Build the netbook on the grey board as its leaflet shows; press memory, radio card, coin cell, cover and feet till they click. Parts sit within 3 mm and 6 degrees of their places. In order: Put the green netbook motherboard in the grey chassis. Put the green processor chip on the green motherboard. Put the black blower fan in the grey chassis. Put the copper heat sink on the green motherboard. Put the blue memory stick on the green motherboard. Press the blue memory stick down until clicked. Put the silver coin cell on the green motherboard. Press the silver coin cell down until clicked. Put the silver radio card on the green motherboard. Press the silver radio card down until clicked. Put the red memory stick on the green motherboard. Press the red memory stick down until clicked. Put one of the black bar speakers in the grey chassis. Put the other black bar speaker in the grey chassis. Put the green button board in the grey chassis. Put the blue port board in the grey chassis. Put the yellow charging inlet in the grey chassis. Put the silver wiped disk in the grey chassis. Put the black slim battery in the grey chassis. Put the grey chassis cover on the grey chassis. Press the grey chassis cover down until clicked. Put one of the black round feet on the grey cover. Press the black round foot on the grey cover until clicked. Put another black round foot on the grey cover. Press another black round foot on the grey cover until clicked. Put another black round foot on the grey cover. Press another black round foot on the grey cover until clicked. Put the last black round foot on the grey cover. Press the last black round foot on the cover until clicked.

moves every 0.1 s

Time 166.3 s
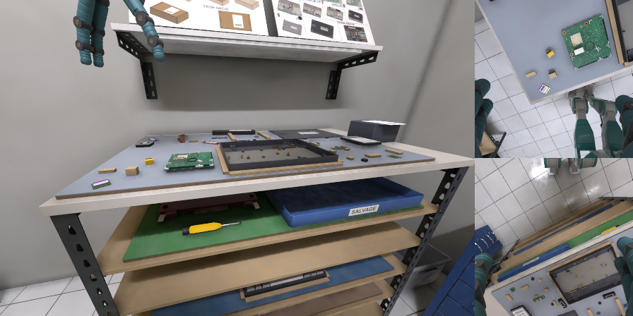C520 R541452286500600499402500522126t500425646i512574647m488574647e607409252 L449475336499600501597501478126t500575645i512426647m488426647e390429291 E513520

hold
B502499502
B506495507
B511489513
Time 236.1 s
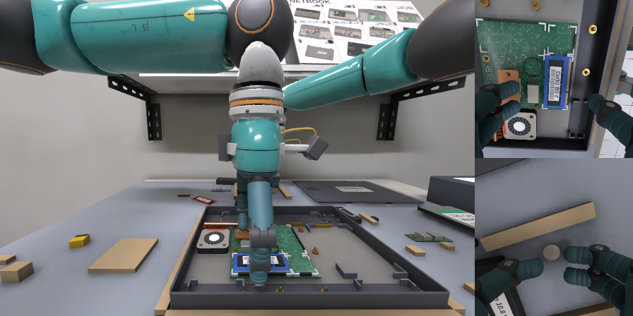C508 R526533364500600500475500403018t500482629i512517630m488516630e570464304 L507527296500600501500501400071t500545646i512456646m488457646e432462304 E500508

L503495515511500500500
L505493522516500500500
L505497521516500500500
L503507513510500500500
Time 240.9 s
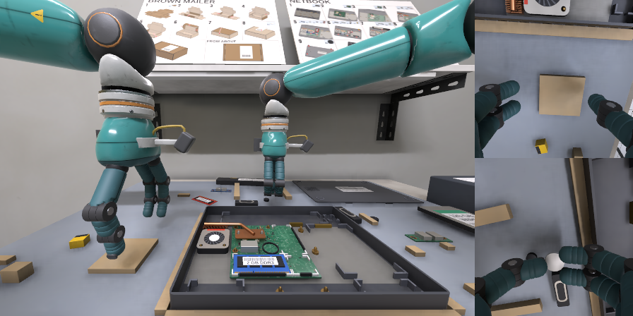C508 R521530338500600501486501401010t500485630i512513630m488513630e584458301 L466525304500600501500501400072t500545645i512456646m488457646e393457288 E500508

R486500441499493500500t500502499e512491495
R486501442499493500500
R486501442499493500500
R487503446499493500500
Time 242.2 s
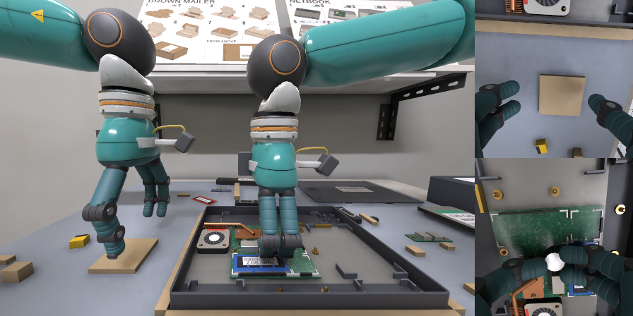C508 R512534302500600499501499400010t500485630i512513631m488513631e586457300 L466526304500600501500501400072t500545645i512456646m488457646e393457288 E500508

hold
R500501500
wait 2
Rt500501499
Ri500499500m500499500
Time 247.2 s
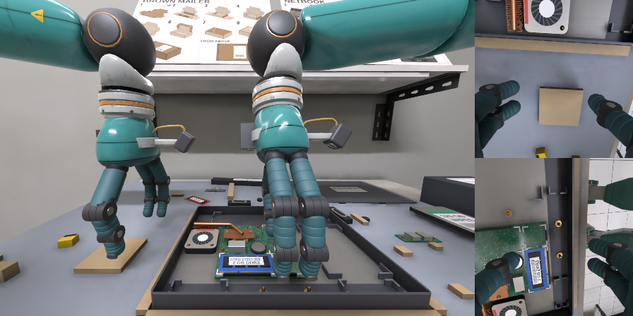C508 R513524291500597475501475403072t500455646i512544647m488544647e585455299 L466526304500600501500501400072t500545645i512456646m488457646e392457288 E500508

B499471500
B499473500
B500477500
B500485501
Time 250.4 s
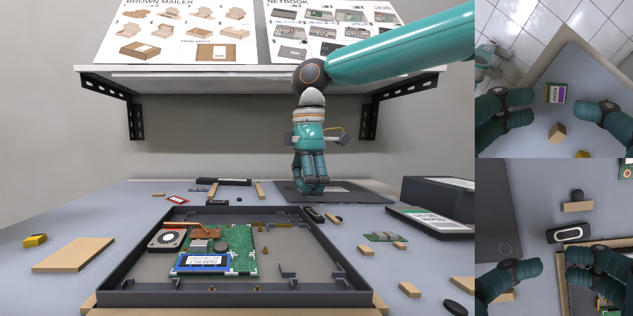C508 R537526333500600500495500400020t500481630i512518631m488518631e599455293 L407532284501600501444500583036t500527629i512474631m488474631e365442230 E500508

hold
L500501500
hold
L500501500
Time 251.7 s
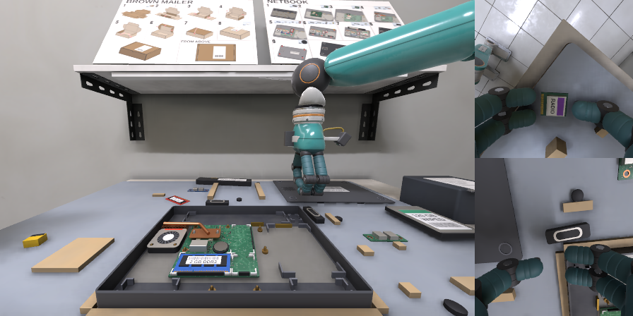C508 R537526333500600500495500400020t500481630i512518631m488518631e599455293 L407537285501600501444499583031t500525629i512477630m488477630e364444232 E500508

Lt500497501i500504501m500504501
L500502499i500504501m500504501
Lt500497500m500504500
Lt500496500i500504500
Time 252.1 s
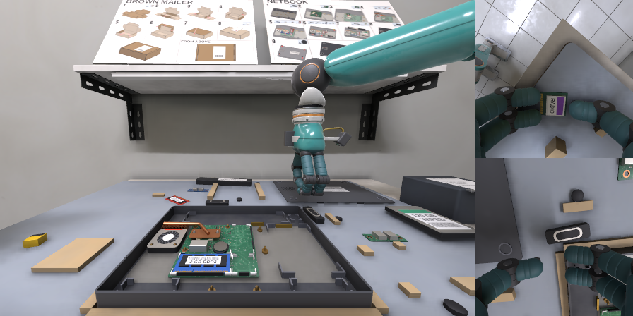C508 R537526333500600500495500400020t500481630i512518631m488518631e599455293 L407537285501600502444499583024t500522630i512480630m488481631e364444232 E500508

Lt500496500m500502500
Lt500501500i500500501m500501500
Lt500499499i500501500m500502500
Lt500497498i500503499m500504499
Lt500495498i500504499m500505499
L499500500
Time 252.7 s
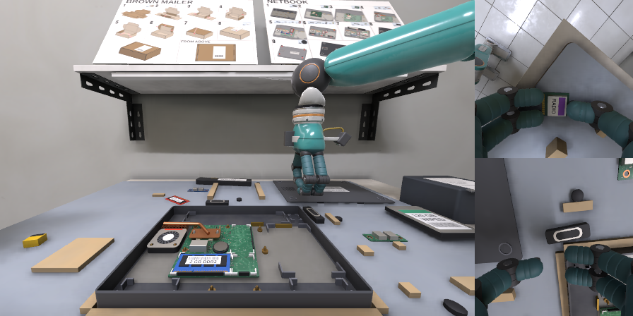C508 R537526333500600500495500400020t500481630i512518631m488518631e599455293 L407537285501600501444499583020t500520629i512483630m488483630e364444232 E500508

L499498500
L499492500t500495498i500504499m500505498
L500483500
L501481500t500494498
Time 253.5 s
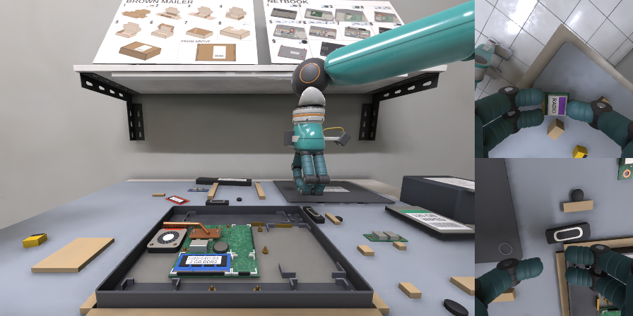C508 R537526333500600500495500400020t500481630i512518631m488518631e599455293 L407529285501600501444499583020t500520630i512483630m488483631e365441228 E500508

hold
Lt500497498i500502499m500503499
L503500502500501500500
L509500505500502500500
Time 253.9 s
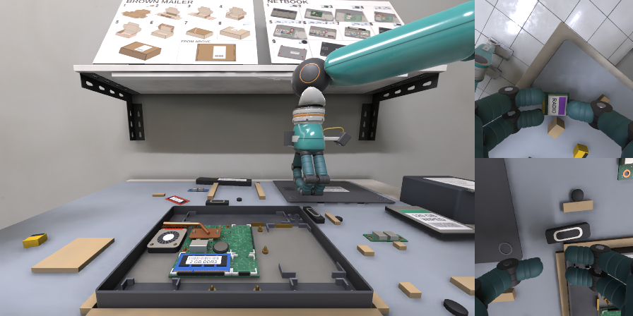C508 R537526333500600500495500400020t500481630i512518631m488518631e599455293 L408529285501600501445499584020t500520630i512483630m488483631e365441229 E500508

L520500511500505500500t500498499i500501500
L535500517500508500500
L550500519500509500500e507519555
L561500518500510501500m500502499
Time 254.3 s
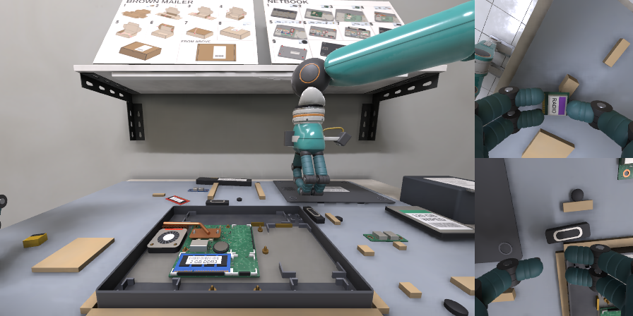C508 R537526333500600500495500400020t500481630i512518631m488518631e600455293 L425529292501600501455499589020t500520630i512483631m488484631e366448245 E500508

L566499513500512501500
L568501505499512500500
L567501498500512500500e538517563
L565500492500511500500e546512558
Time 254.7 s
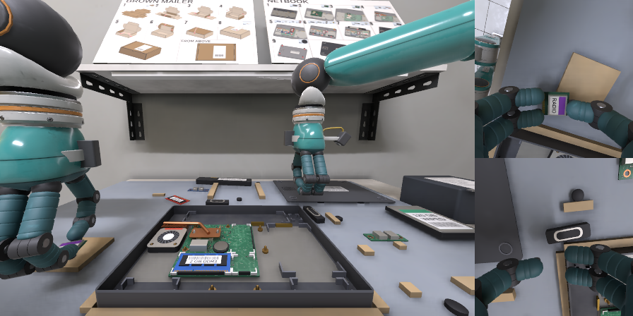C508 R537526333500600500495500400020t500481630i512518631m488518631e600455293 L454529293500600501471499596020t500520630i512483631m488484631e379456274 E500508

L563500492500511500500e552510553
L562500497500512500500e555509547
L561501502500512500500e560510541
L563499506500512499500e562507533
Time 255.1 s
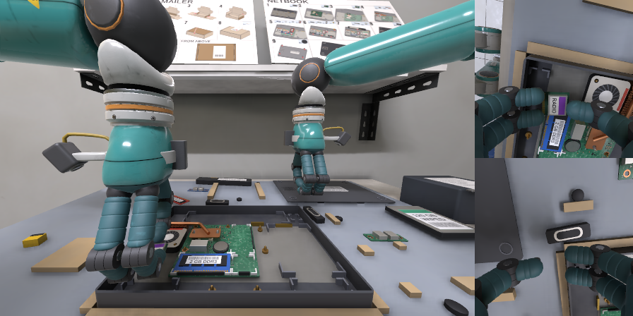C508 R537526333500600500495500400020t500481630i512518631m488518631e599455293 L481529293500600501488499599020t500520630i512483631m488484631e403460294 E500508

L561501506500511499500e561507526
L557501506500510499500
L544506504500508500500
L525508503500505500500
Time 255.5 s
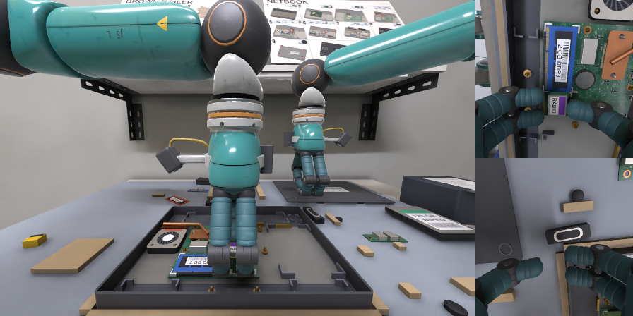C508 R537526333500600500495500400020t500481630i512518631m488518631e599455293 L502530294499600500501500600020t500520630i512483631m488484631e427463303 E500508

L510509501
hold
hold
hold
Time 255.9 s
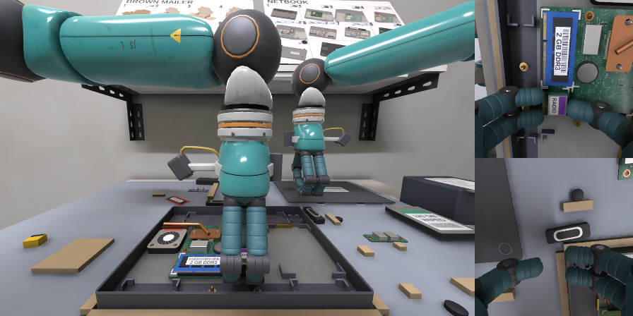C508 R537526333500600500495500400020t500481630i512518631m488518631e599455293 L504532294500600500502500600020t500520630i512483631m488484631e429465304 E500508

L501502500501500499500
L501504500
L500503500500500499500
L500501500
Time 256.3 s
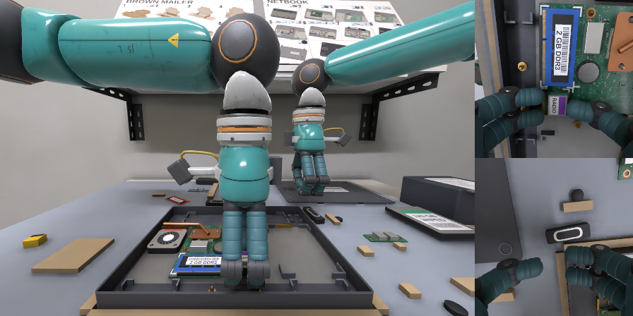C508 R537526333500600500495500400020t500481630i512518631m488518631e599455293 L504533295501600501502499600020t500520630i512483631m488484631e429465304 E500508

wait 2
Lt500499500m500501500
Lt500501500i500501500m500501500
Lt500502500i500498500m500498500
Lt500503500i500496500m500497500
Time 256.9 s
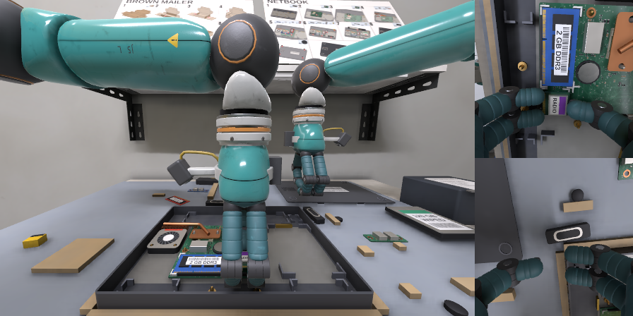C508 R537526333500600500495500400020t500481630i512518631m488518631e599455293 L504533295501600501502499600020t500521630i512483631m488484631e429465304 E500508

Lt500504500i500494500m500494500
Lt500502500
hold
hold
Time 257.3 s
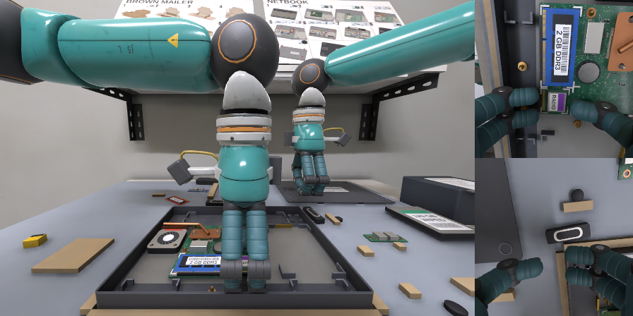C508 R537526333500600500495500400020t500481630i512518631m488518631e599455293 L504533295501600501502499600029t500524630i512478631m488478631e429465304 E500508

hold
Lm500499500
L500497500
L500491500
L500487500t500507500i500492500m500492500
L500485500t500512504i500484508m500484508
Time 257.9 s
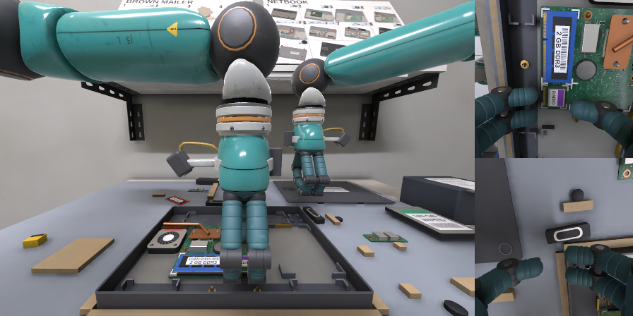C508 R537526333500600500495500400020t500481630i512518631m488518631e599455293 L504530295501600501502499600032t500525630i512476631m488476631e429464304 E500508

L500488500t500516512i500481515m500481515
Lt500516515
L500499500t500510511i500493508m500493508
Li500498503
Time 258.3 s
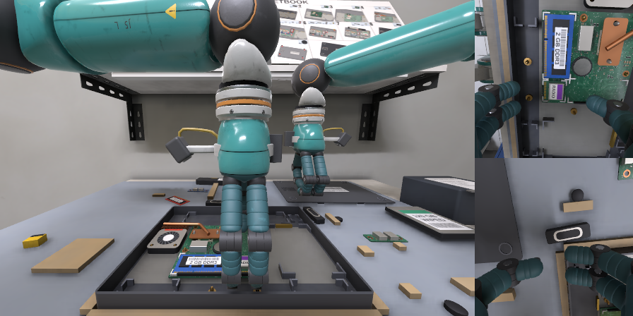C508 R537526333500600500495500400020t500481630i512518631m488518631e599455293 L504527295501600501502499600070t500544644i512457645m488457646e429462303 E500508

hold
hold
hold
hold
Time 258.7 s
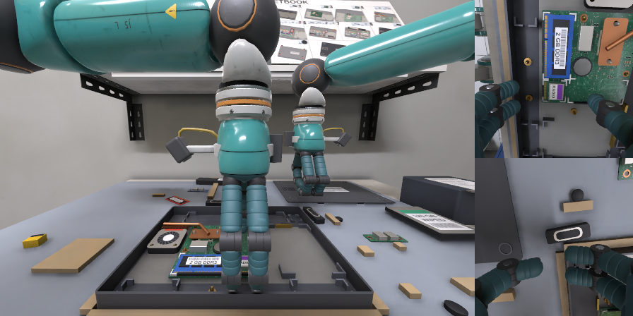C508 R537526333500600500495500400020t500481630i512518631m488518631e599455293 L504527295501600501502499600072t500545646i512456647m488456647e429462303 E500508

L500498494496500500500
L500496488492500500500
L500494481486500500500
L500494476483500500500
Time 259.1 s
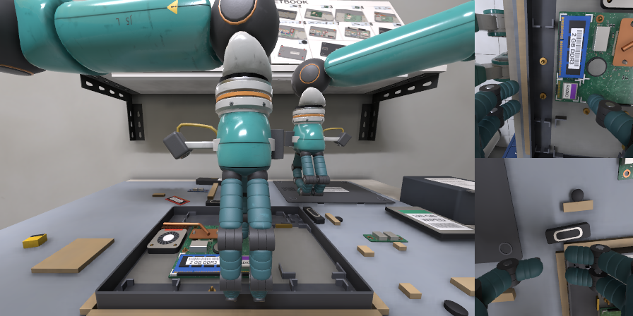C508 R537526333500600500495500400020t500481630i512518631m488518631e599455293 L504525290501599489502511599071t500545646i512456647m488456647e428463303 E500508

L500502481487500500500
L500510490493500500500
L500514496
L500514500
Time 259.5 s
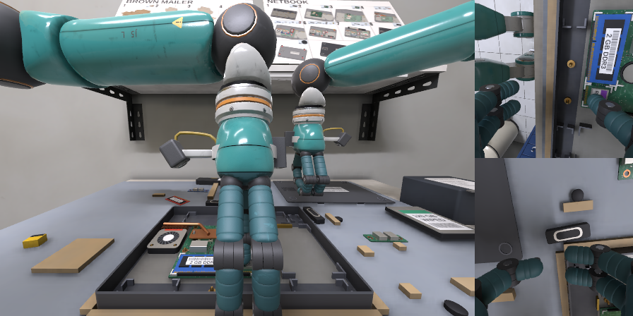C508 R537526333500600500495500400020t500481630i512518631m488518631e599455293 L504528284501597477502523597071t500544645i512456647m488456647e428467303 E500508

L500515500t500501500
L500518498t500503501
Lt500505502
L499515496t500507502
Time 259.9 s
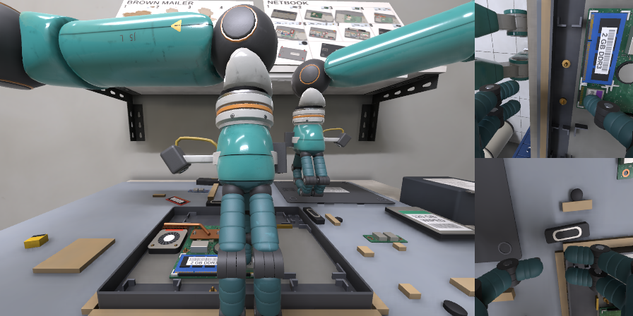C508 R537526333500600500495500400020t500481630i512518631m488518631e600455294 L504529285501598481501519598067t500540644i512456647m488456647e428467304 E500508

L499507496t500508503
L499498497494501501500t500509503
L499490498t500508502
L499484500t500507501e499490500
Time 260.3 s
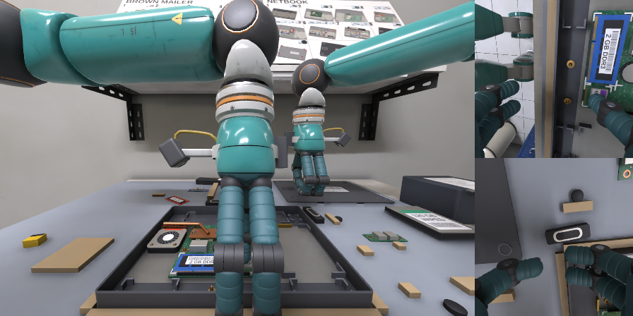C508 R537526333500600500495500400020t500481630i512518631m488518631e599455293 L504526284500598478502522598074t500548646i512456647m488456647e428466304 E500508

L500487500t500500499
Lt500497499
L500499500t500496499
hold
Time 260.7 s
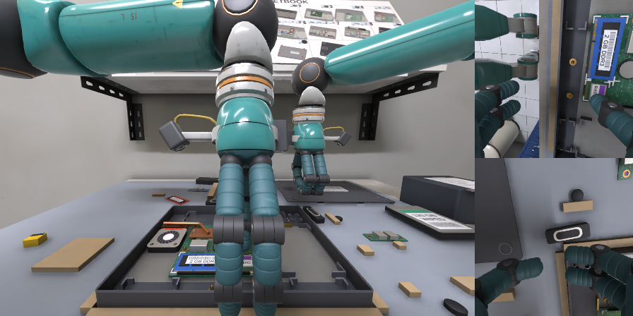C508 R537526333500600500495500400020t500481630i512518631m488518631e599455293 L504523284500597477502523597073t500547646i512456647m488456647e428463304 E500508

L500499500t500497498i500504494m500504494
L499494502t500492492i500512484m500512484
L497489506501502499500t500489487i500511485
L488492519502505498500t500488487i500510490m500510490
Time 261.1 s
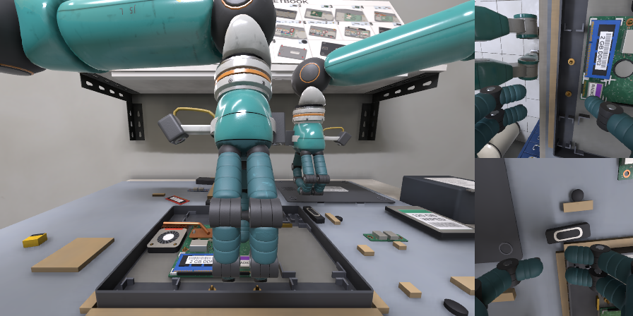C508 R537526333500600500495500400020t500481630i512518631m488518631e599455293 L503520285501597477503523597054t500538639i512467634m488468634e427462303 E500508

L478498533503509498500t500491491i500510497m500510497
L471505544504511498500i500510499m500510499
L468508549505513498500t500497498i500512499m500512499
L467510551506513498500t500496500i500505500m500506500
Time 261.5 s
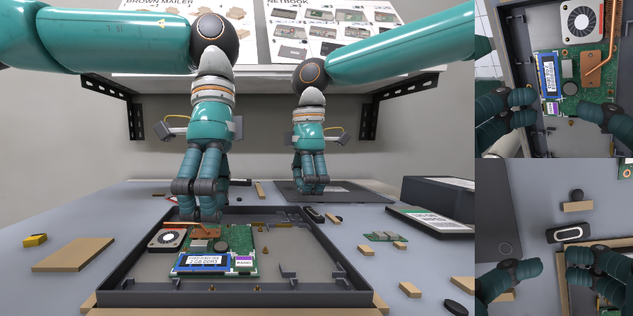C508 R537526333500600500495500400020t500481630i512518631m488518631e600455293 L492522302501598482519517597034t500529629i512478631m488478631e417463301 E500508

L467510551506513498500t500494500i500505500m500505500
L467510551506513498500t500493500i500503500m500503500
L468510550506514499500t500499499i500501499m500501499e486500494
L468510550507514499500t500496498i500505498m500505498e489500495
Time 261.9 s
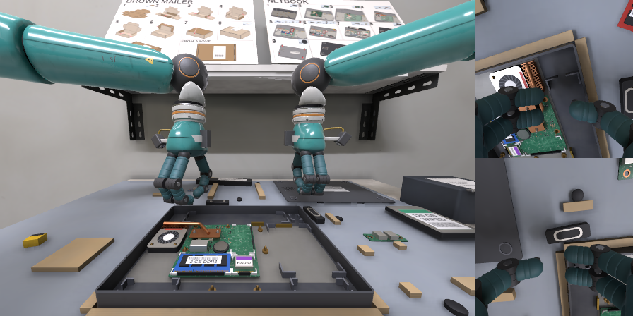C508 R537526333500600500495500400020t500481630i512518631m488518631e600455293 L478526324500600490537509592023t500523629i512483630m488483631e409464298 E500508

L468510550507513499500t500496500i500501500m500501500e493502497
L469509547506512499500t500495501
L473508542505511500500t500499501i500500501m500500501
L481506530504508500500t500495498i500504498m500504498
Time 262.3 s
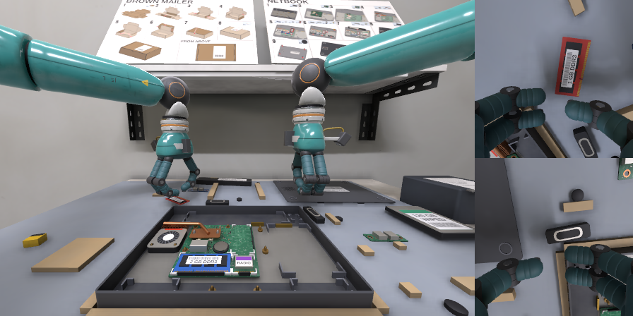C508 R537526333500600500495500400020t500481630i512518631m488518631e600455293 L465530345500600498553501585017t500519629i512484630m488485630e407465297 E500508

L489504518502505500500t500498500i500500501m500499500
L495502508502503500500i500499501
Li500498501
L500500500
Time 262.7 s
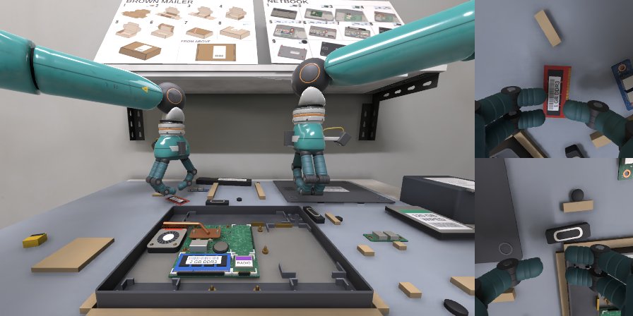C508 R537526333500600500495500400020t500481630i512518631m488518631e599455293 L462531350500600501558499582015t500517629i512485631m488484630e407466297 E500508

hold
L501501500
L501506500
L500512499499500500500
L500514499
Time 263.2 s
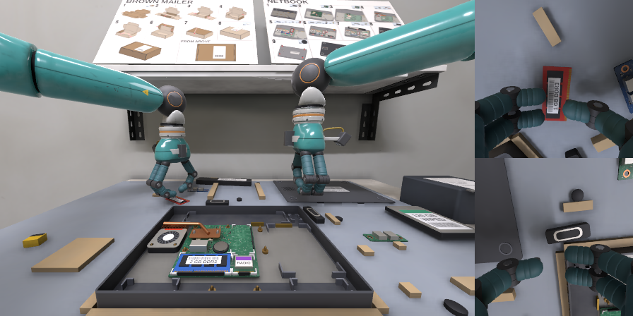C508 R537526333500600500495500400020t500481630i512518631m488518631e599455293 L462534350500600500558500582016t500517629i512484631m488484630e408467297 E500508

L500513500
L500508500
L500503500
Lt500496500i500504500m500504500
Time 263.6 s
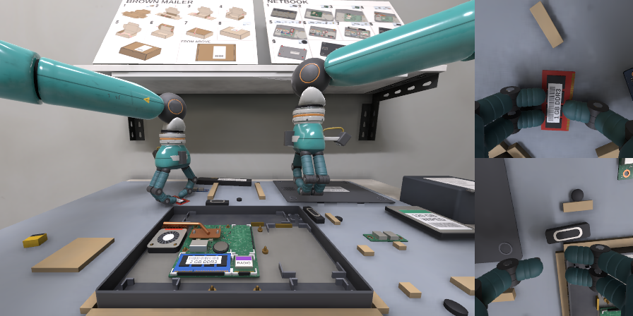C508 R537526333500600500495500400020t500481630i512518631m488518631e599455293 L462537350500600500558500582015t500517629i512484630m488484630e408469297 E500508

Lt500495500m500505500
Li500505500
Lt500501500i500500501m500505500
Lt500499499i500501499m500501499
Lt500497497i500502498m500502498
Lt500494497i500503498m500503498
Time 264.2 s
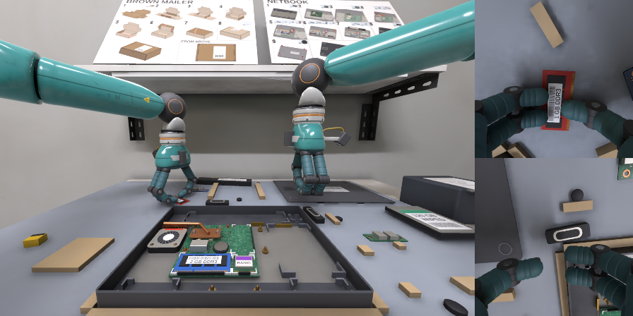C508 R537526333500600500495500400020t500481630i512518631m488518631e599455293 L462537350500600500558500582011t500515629i512487630m488487630e408469297 E500508

L500499500t500495497
L500495500
L500487500i500504498m500504498
L500481500
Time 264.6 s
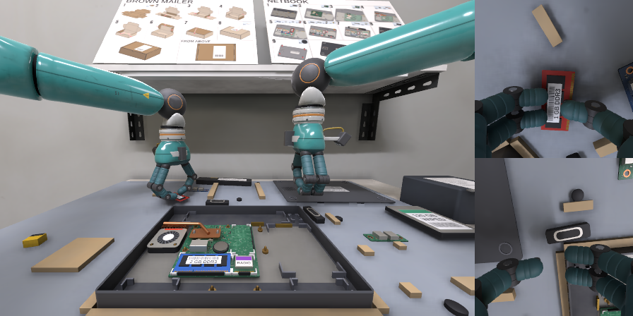C508 R537526333500600500495500400020t500481630i512518631m488518631e599455293 L462533350500600500558500582011t500515629i512487630m488487630e408468297 E500508

L500482500
L500486500
L500493500
hold
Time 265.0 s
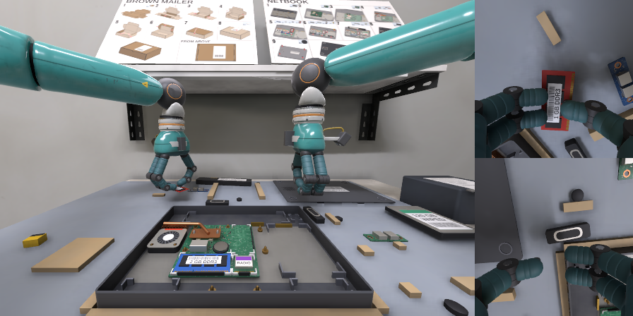C508 R537526333500600500495500400020t500481630i512518631m488518631e599455293 L462529350500600500558500582011t500515629i512487630m488487630e408465297 E500508

hold
L506500494500504500500
L514500487500509500500t500496499i500503499
L525500475500516500500t500497499m500503499
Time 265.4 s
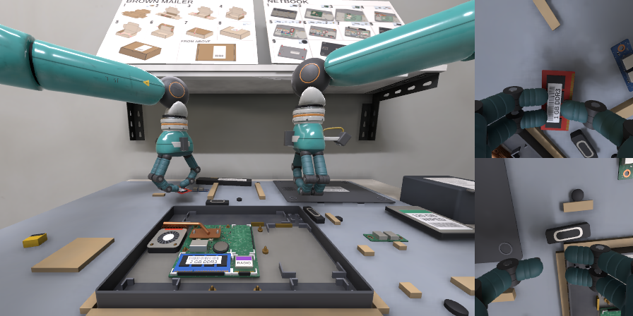C508 R537526333500600500495500400020t500481630i512518631m488518631e600455293 L466529346500600500565500576011t500515629i512487630m488487630e408465297 E500508

L535499465500523500500
L543499457500529500500i500502499m500502499
L546499455500531500500
L547500453500531500500t500498499e523498509
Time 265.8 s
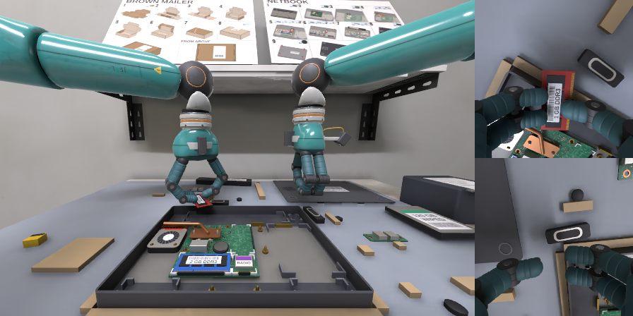C508 R537526333500600500495500400020t500481630i512518631m488518631e599455293 L484528327500600501590499543011t500515630i512487630m488487631e413465299 E500508

L546500454500531500500
L544502456499530500500
L539505461499526500500
L525510476500516500500
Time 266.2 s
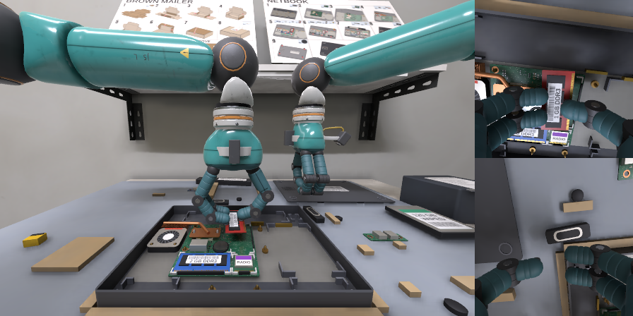C508 R537526333500600500495500400020t500481630i512518631m488518631e599455293 L502529310500600501600500503011t500515630i512487630m488487631e425466303 E500508

L511513490500507500500
L503510497
hold
L500501500500500499500
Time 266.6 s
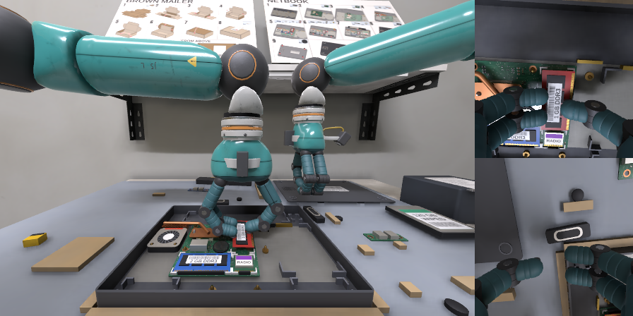C508 R537526333500600500495500400020t500481630i512518631m488518631e599455293 L503532308500600501600500500011t500515630i512487630m488487631e428468304 E500508

hold
L499500500
hold
L499501500
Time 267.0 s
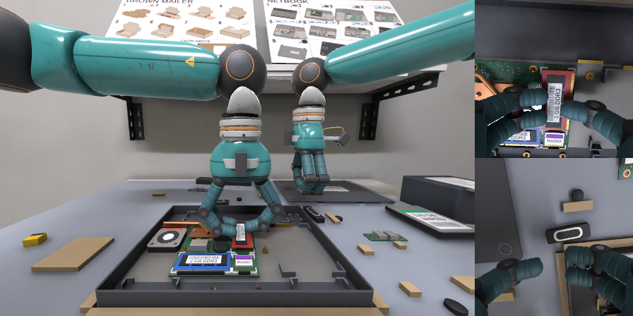C508 R537526333500600500495500400020t500481630i512518631m488518631e600455293 L503532308501600501600499500011t500515630i512487630m488487631e428468303 E500508

L499502500
hold
L500501500
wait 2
L500501500
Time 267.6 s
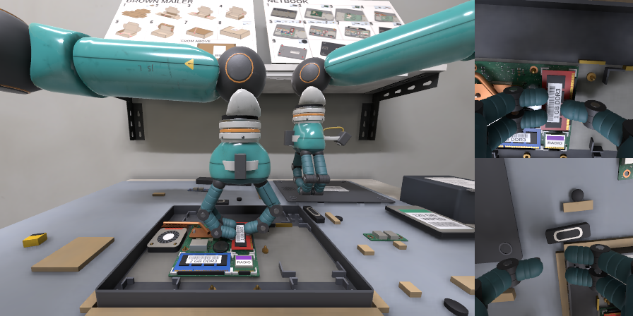C508 R537526333500600500495500400020t500481630i512518631m488518631e600455293 L503533308501600501600499500011t500515630i512487630m488487631e427468303 E500508

L501502499i500501500m500501500
Lt500499500
Lt500501500i500499500m500499500
Lt500503500i500498500m500498500
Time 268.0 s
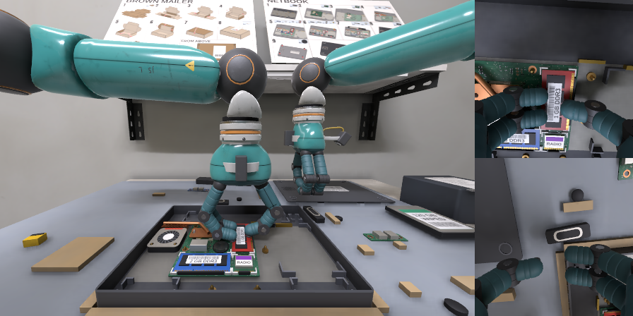C508 R537526333500600500495500400020t500481630i512518631m488518631e600455293 L503534308501600501600499500012t500515630i512487631m488487631e428469303 E500508

Lt500504500i500496500m500496500
Li500496500m500496500
hold
hold
L500499500t500503500i500497500m500497500
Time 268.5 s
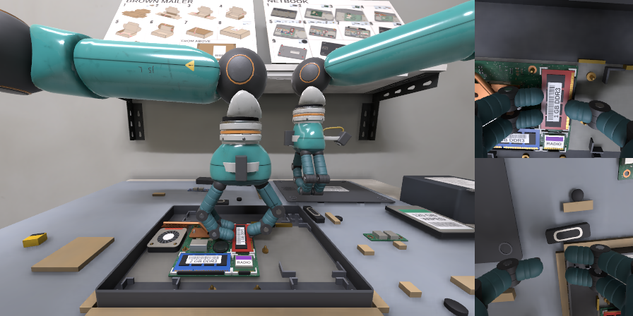C508 R537526333500600500495500400020t500481630i512518631m488518631e600455293 L503534308501600501600499500019t500519630i512483631m488483631e428469303 E500508

L500493500t500511500i500489500m500489500
L500487500t500516504i500481507m500481507
L500484500t500518512i500477516m500477516
L500485500t500517515
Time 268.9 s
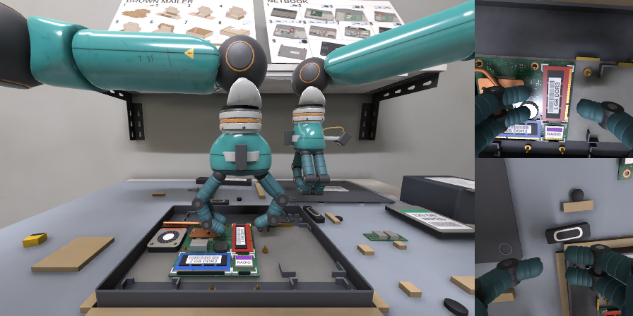C508 R537526333500600500495500400020t500481630i512518631m488518631e600455293 L503529308501600501600499500051t500534635i512465639m488465639e427466303 E500508

L500490500i500491508m500491508
hold
hold
hold
